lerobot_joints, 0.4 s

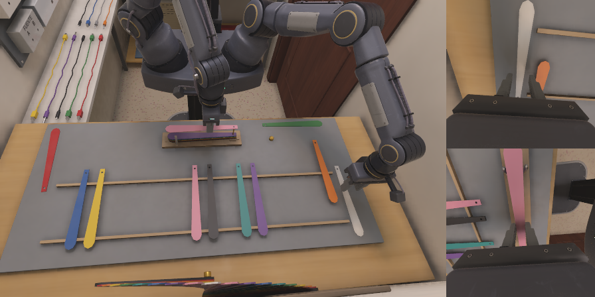R joints -56 46 -30 107 6 42 118, 384 6 915, 0 0 -100, -100 0 0, 19. L joints 18 56 -7 52 -14 65 -17, 599 431 873, 0 0 -100, 0 -100 0, 35. Torso joints 530. Base. Camera 857 -36 1552, -52 10 -85, 8 99 7
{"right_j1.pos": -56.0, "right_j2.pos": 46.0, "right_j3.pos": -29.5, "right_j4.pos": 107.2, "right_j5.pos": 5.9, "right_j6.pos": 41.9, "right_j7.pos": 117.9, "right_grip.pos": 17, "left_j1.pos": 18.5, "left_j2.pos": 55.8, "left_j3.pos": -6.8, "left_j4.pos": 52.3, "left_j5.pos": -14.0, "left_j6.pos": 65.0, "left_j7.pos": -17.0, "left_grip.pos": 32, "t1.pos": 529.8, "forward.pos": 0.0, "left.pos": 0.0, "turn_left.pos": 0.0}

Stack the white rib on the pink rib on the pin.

{"right_j1.pos": -55.9, "right_j2.pos": 46.4, "right_j3.pos": -29.4, "right_j4.pos": 107.3, "right_j5.pos": 6.1, "right_j6.pos": 41.6, "right_j7.pos": 117.9, "right_grip.pos": 12, "left_j1.pos": 18.5, "left_j2.pos": 56.1, "left_j3.pos": -6.8, "left_j4.pos": 52.1, "left_j5.pos": -14.0, "left_j6.pos": 64.8, "left_j7.pos": -16.9, "left_grip.pos": 32, "t1.pos": 529.8, "forward.pos": 0.0, "left.pos": 0.2, "turn_left.pos": 0.0}
